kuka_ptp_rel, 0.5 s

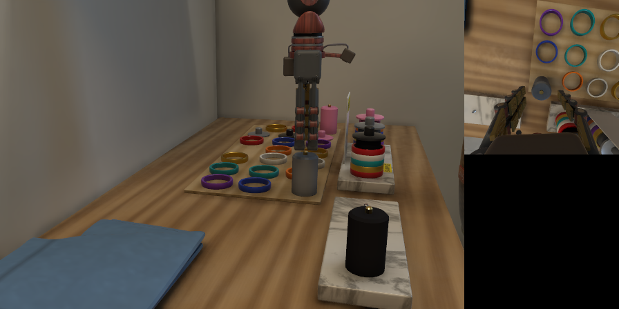R joints -5 15 36 99 1 30 0, 532 44 132, -1 0 -100, 8 -100 0, 73. Torso joints 314. Base. Camera 505 1030 372, 17 -95 -27, -98 -18 -1

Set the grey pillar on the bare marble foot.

PTP_REL {A1 0.05, A2 2.65, A3 1.48, A4 -1.28, A5 0.03, A6 -2.83, A7 -0.08}
